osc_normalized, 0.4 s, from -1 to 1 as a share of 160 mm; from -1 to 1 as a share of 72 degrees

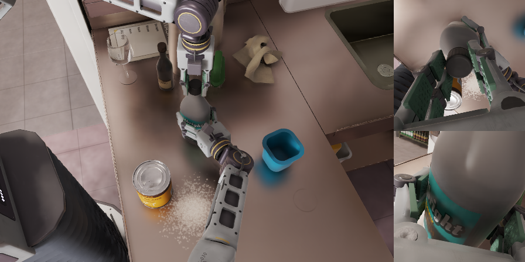R 624 9 115, -1 98 -17, 100 1 -1, 76. L 624 -4 273, -1 1 -100, 83 -55 -1, 34. Camera 364 -458 930, 25 43 -86, 87 -50 0

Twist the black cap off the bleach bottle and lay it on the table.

[0.000, 0.000, 0.000, 0.000, 0.000, 0.000, -0.19, 0.003, -0.006, 0.015, 0.000, -0.004, 0.360, 0.99]
